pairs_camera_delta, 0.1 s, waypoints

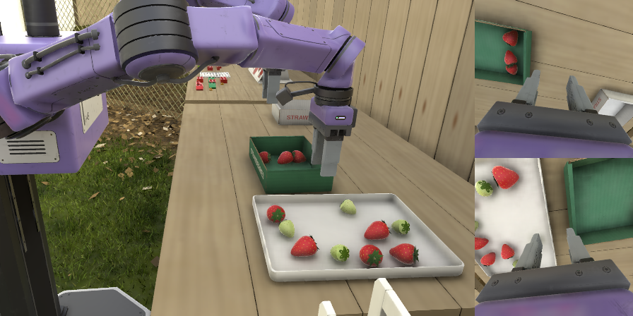R 168 11 730, -3 92 38, -13 -39 91, 46. L 87 -164 996, -3 92 38, -13 -38 92, 50. Camera 364, 3 -93 -38

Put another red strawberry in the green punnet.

R: position x=+50 y=+43 z=-88 rotation rx=-0.3 ry=-0.1 rz=-0.3 | L: position x=+0 y=+0 z=-1 rotation rx=+0.1 ry=+0.3 rz=+0.3
